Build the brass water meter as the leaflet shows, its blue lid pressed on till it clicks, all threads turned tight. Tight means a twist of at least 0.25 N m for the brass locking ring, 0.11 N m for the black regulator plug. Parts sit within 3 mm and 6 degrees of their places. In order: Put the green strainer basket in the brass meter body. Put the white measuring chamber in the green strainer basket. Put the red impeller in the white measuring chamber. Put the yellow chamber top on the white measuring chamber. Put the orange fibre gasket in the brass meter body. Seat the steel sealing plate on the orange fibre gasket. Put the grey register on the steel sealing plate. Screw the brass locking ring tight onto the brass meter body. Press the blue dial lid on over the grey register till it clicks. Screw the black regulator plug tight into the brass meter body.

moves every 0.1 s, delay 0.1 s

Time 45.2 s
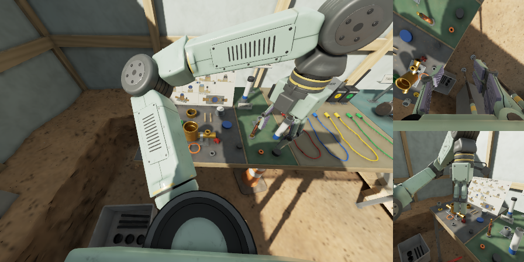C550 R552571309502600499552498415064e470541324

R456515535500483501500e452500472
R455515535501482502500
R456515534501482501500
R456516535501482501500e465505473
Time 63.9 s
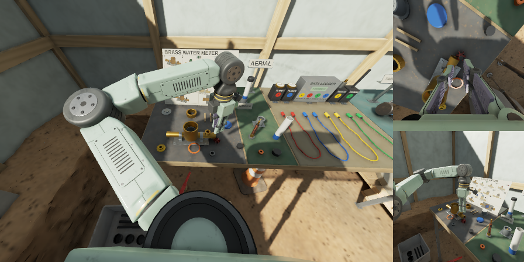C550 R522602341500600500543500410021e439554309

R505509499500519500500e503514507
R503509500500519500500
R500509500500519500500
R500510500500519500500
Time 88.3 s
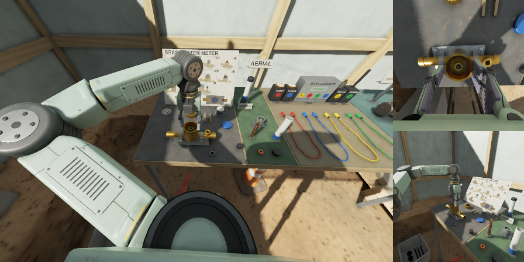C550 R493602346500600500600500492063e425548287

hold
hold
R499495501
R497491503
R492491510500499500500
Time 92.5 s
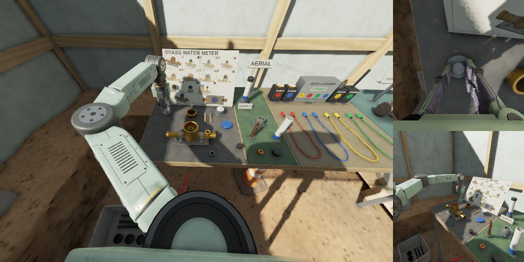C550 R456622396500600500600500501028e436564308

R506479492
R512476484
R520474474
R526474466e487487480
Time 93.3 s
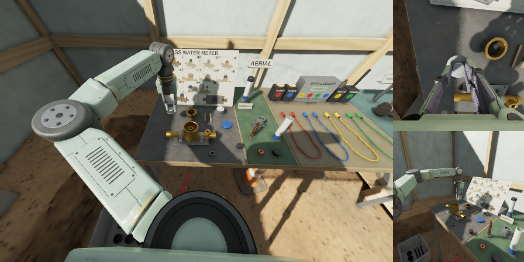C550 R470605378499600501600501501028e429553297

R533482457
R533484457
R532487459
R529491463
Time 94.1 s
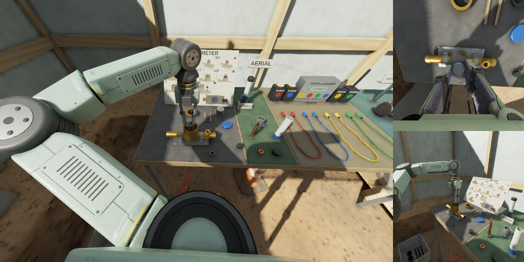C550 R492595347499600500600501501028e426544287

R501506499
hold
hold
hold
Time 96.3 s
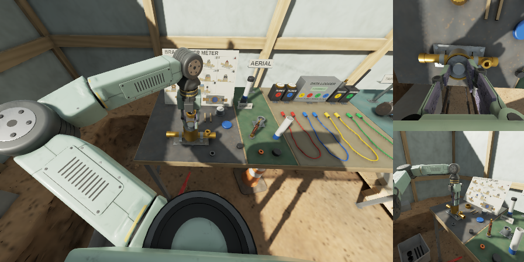C550 R493600346500600500600500501035e425546287

R500498500
hold
R500500500500500500477
hold
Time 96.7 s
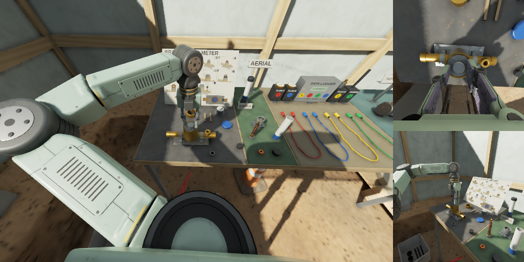C550 R493599346500600500600500501035e426545287

hold
hold
hold
hold
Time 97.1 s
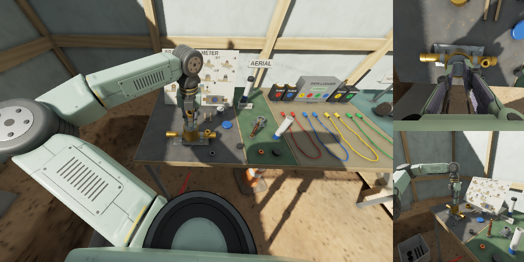C550 R493599346500600500600500501016e426545287

R500502500
R500505500
R500508500
R500509500
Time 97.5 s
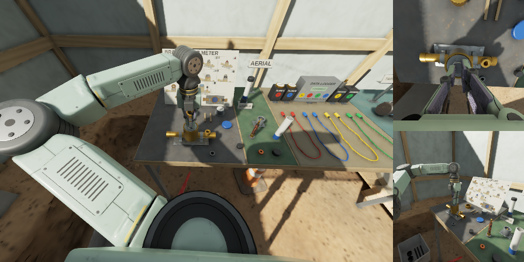C550 R493600346500600500600500501012e425546287

R500512500
R500516500
R500518501
R500517500
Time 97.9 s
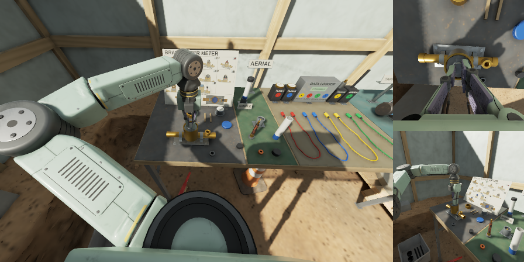C550 R493602346500600501600500501012e425547287

R500516500
R500514500
R500514500
hold
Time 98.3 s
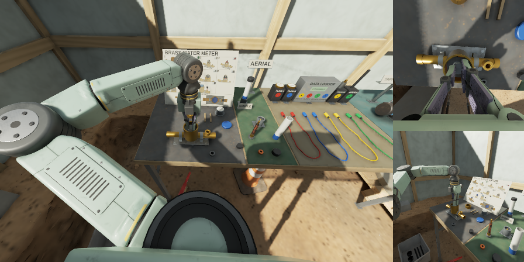C550 R493604347500600501600500501012e425548288

hold
R500509500
R500503500500500500500
R501496501504502500500
R503489504509503500500e497498493
R509487511514505500500e498499496
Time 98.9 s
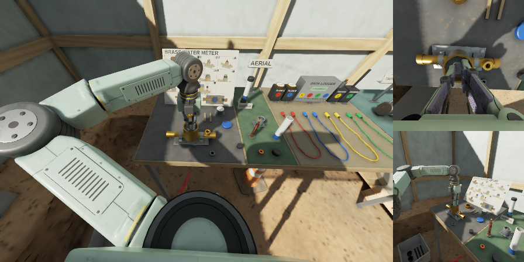C550 R494603346500600502600500500012e425547286

R516491519517507499540
R524496528518508499540
R529498533519507499540
R533501537519507498540
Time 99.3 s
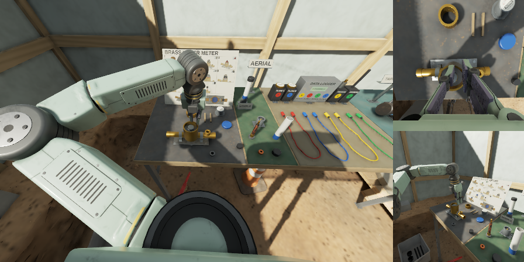C550 R500599353502597524600500491019e425548287

R536503539519508497535
R536505540519508496500
R535506539519507496500
R535507539519507496500
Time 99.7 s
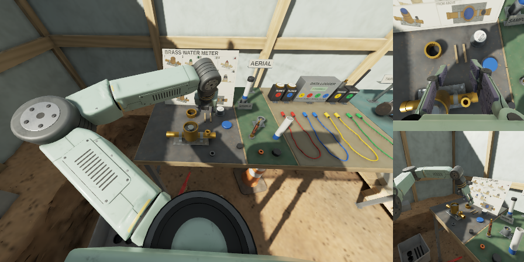C550 R513600369509588547598500481054e429550295

R534508538519507495500
R531509534519507495500
R526510529518507495500
R520511523516507495500
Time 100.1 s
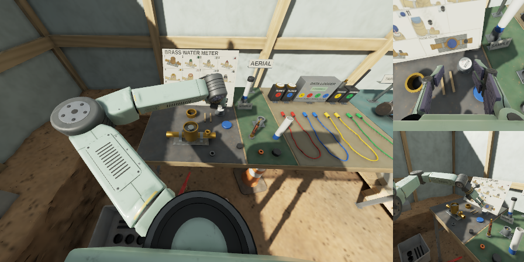C550 R527603384519572567596500472062e434558304

R514512517512505495500
R507511509507503497500
R503509503
R500506500
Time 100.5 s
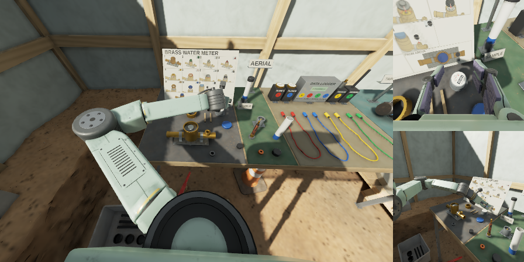C550 R534607391528559576594500465062e434568307

hold
hold
hold
R500504500
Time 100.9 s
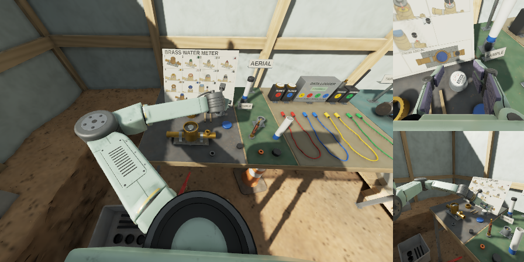C550 R534609391529558576594500465062e434570307

R499509500
R499519500
R500525500
R500520500
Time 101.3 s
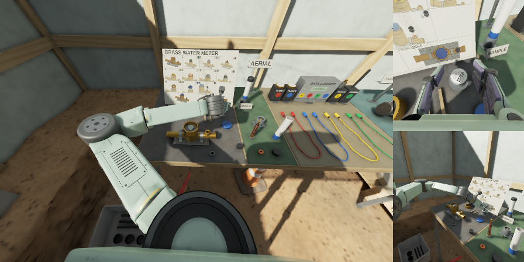C550 R534616391529558576594500465062e434574307

R500510500
hold
hold
hold
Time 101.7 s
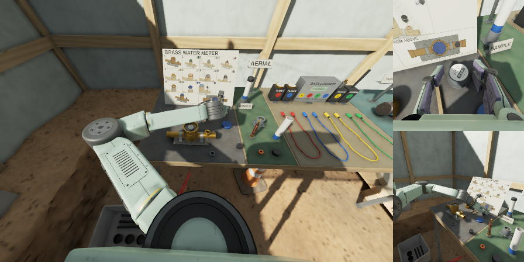C550 R534618391529558576594500465062e434576307

R500500500500500500477
hold
hold
hold
hold
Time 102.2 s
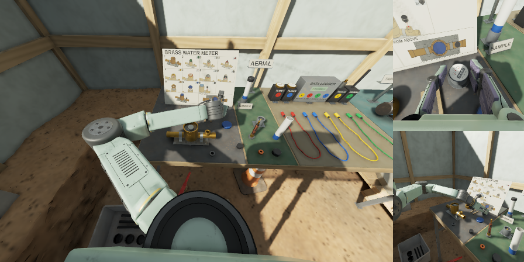C550 R534618391529558576594500465043e434576307

hold
hold
R500500500500500500495
hold
hold
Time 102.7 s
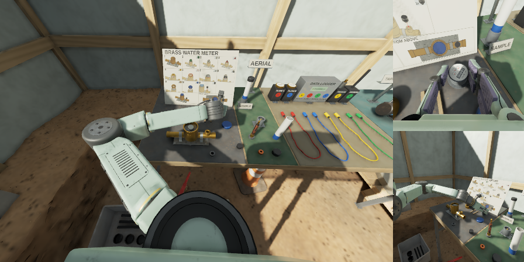C550 R534618391529558576594500465043e434576307

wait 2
R500494499
R499487498e498489498
R494480493500502500500e491483490
R487476486500504500500e484479480
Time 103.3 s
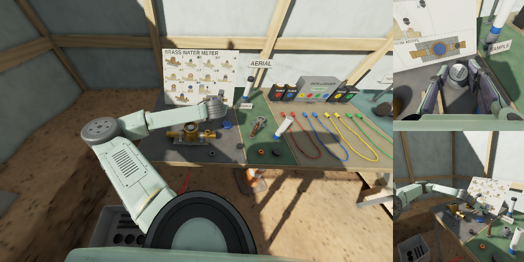C550 R533616390529558576594500465043e434575307

R479475476500506500500e474480466
R472474468500507500500e470477454
R468476464500508500500e470476445
R465477461500508500500e472476437
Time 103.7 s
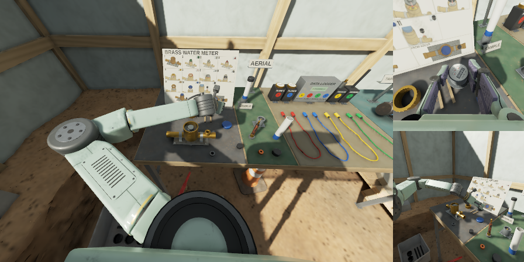C550 R526606382534558574591500458043e425566294

R465479460500508500500e476477432
R464480459500508500500
R464482459500508500500
R464485460499508500500
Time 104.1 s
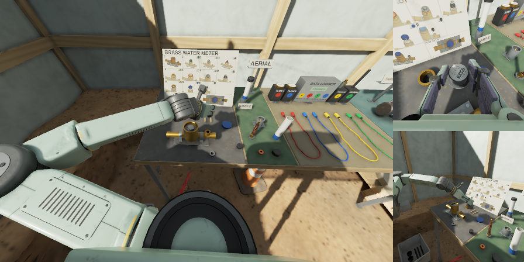C550 R511597366542558570586501448043e414557267

R466488463499509500500
R470491466500509499500
R476496473500507499500
R481500479500506500500
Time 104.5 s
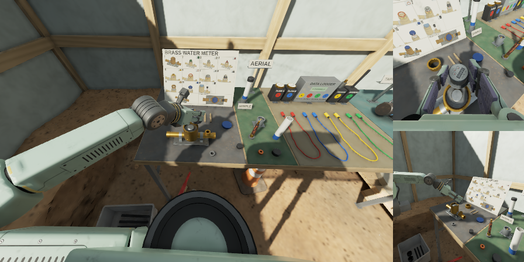C550 R498592350550558565579500439043e412558240

R489505488
R496508495
R500507499
hold
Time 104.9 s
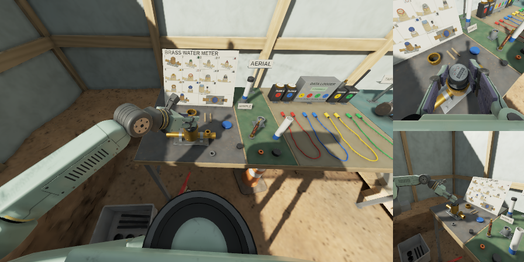C550 R493594344553558562576500435043e411567231

hold
hold
R499502501
R499504501
R499509501
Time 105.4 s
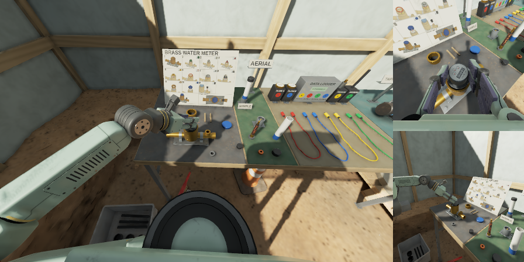C550 R492594344553558562576500435043e411567231

R500513500
R500511500
R500507500
hold
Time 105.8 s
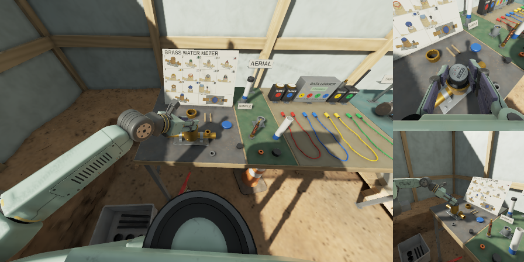C550 R492598345553558562576500435043e411569231

hold
hold
R500500500500500500514
hold
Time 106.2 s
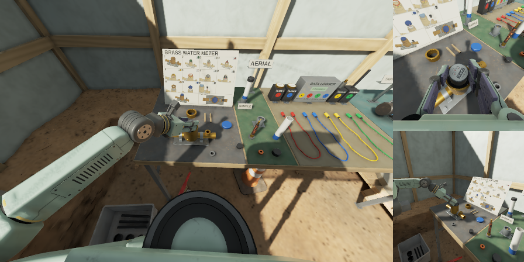C550 R492599345553558562576500435043e411569231

hold
hold
hold
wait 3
R500496500
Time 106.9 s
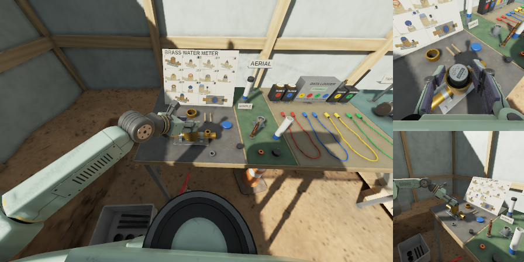C550 R492599345553558562576500435057e411569231

R500492500
R500487500
R500485500499500500500
R500485503497498502500
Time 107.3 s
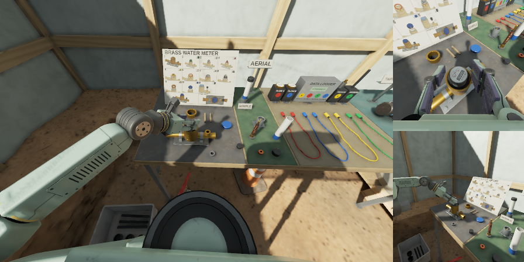C550 R492595345553558562576500435057e411568231

R500489506494496505500
R500495513491493508500
R500501518488492509520
R500505525487491509500e511457546
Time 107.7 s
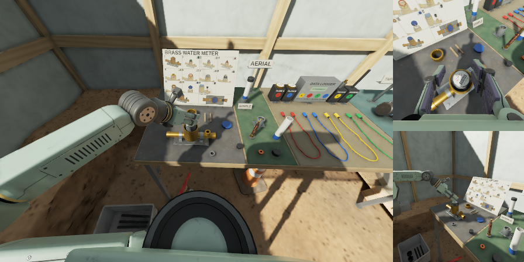C550 R492592348544568559580500440057e412555237

R500508529486491509500e510475556
R500511534486491509500e509491563
R501513536486491508500e510502566
R501516537486490508500e515504566
